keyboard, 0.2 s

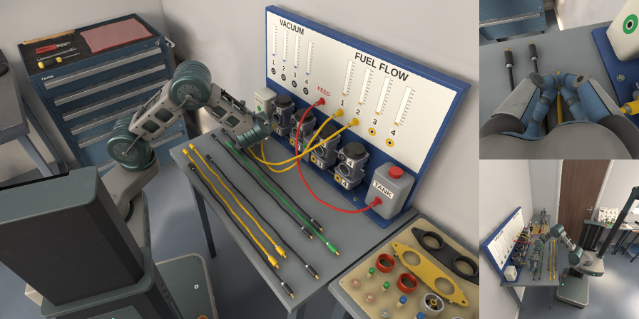R -41 776 936, -24 69 68, 83 51 -22, 2, tips 0 -6 158, 9 0 160, 0 16 154, -16 0 154. Base. Camera 800, -5 70 72, 100 7 0

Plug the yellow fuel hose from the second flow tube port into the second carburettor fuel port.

> x2 thumb 0 2 -2 index -1 0 -3 middle 0 -1 -2 ring 2 0 -3
